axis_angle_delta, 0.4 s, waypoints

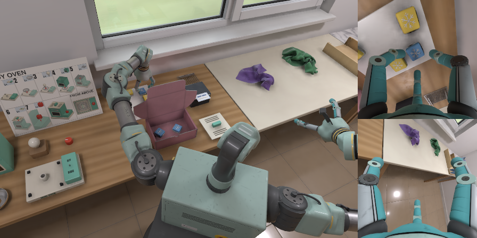R 435 -343 307, 86 11 -50, 25 -94 22, 142, tips 0 -82 147, 71 41 147, -71 41 147. L 620 482 67, 12 13 -98, 66 73 18, 58, tips 0 37 147, 32 -19 147, -32 -19 147. Base. Camera -281 64 975, 62 13 -77, 28 -96 6

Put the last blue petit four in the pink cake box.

right position: 0.0 0.0 0.0; rotation: -0.07 -0.97 0.22 0.1
left position: 0.1 0.1 -4.2; rotation: 0.01 0.08 1.00 1.1; gripper: 5.8; thumb: 0.0 0.0 0.0; index: 0.0 0.0 0.0; middle: 0.0 0.0 0.0
base: 0.0 0.0 0.0
